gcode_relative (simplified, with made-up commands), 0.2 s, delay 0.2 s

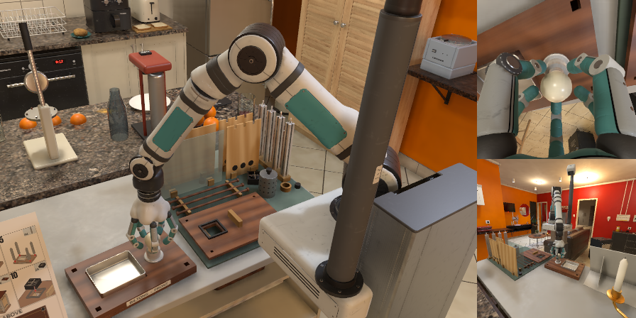R 448 362 96, 0 0 -100, -93 -36 0, 55, tips 0 -36 146, 34 -11 147, 21 29 147, -21 29 147, -34 -11 147. Base. Camera -428 679 935, 70 -47 -53, -53 -84 5

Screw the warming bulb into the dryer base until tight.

G91 G1 X-0.9 Y0.8 Z-0.1 A0.4 B0.1 C0.4 S43.0
M100 (thumb) 0.0 1.8 0.0
M100 (index) -2.2 1.4 0.0
M100 (middle) -1.4 -2.4 0.0
M100 (ring) 1.4 -1.7 0.0
M100 (little) 1.5 1.1 0.3
